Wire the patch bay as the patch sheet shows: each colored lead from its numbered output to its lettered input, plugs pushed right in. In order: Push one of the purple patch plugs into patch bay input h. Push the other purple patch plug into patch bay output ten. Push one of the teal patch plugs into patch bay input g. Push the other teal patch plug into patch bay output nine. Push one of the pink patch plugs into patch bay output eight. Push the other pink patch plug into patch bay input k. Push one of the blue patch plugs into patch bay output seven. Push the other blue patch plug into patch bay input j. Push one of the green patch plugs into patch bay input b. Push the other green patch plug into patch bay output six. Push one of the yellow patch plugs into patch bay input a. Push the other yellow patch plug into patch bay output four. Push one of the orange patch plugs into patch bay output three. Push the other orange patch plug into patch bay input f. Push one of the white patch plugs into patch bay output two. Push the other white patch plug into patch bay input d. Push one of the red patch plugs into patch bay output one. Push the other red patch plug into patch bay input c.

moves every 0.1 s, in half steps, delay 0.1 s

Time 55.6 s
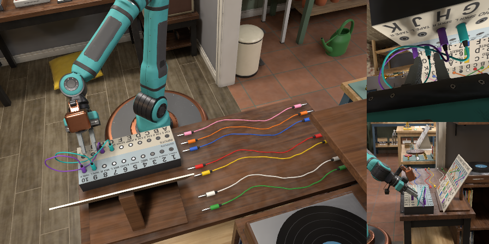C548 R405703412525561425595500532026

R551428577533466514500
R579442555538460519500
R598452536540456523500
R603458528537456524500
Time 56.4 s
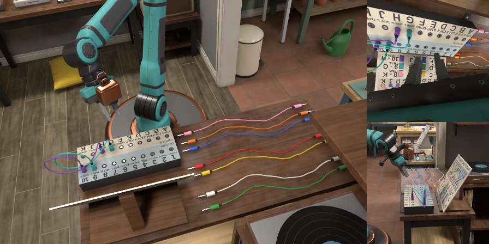C548 R432685429529591470570501571026

R587500520524460529500
R586504520521462529500
R584508521519462530500
R584512520518462531500
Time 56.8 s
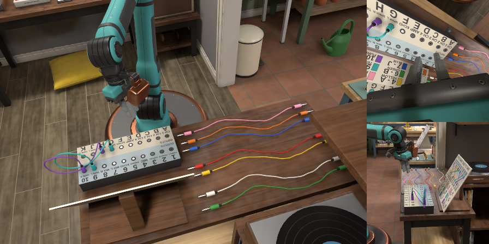C548 R446685432517598488554501584026

R582512520518462531500
R583512520516462532500
R582512520512464534500
R581514520510464535500
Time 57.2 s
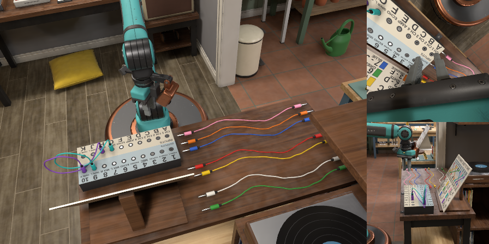C548 R460687436498600500533500594026

R583514520508462535500
R583514520506462536500
R585522520504460536500
R585538523502460538500
